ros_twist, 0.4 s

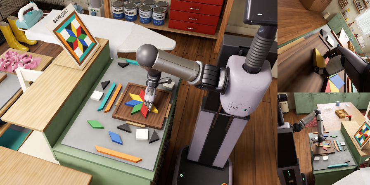R 57 -398 890, 1 -1 -100, 100 -3 1, 22, tips 14 15 104, 12 61 105, 5 38 53, -8 36 47. Base. Camera 870 -234 1846, -67 -19 -71, -27 96 0

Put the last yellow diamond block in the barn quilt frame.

twist: {linear: {x: 0.000, y: 0.001, z: -0.002}, angular: {x: 0.00, y: 0.00, z: 0.00}}
gripper: {position: 0.023}
thumb: {thumb_x: -0.002, thumb_y: -0.045, thumb_z: 0.007}
index: {index_x: -0.006, index_y: 0.043, index_z: 0.010}
middle: {middle_x: 0.000, middle_y: 0.000, middle_z: 0.000}
ring: {ring_x: 0.000, ring_y: 0.000, ring_z: 0.000}
cmd_vel: {linear: {x: 0.000, y: 0.000}, angular: {z: 0.000}}
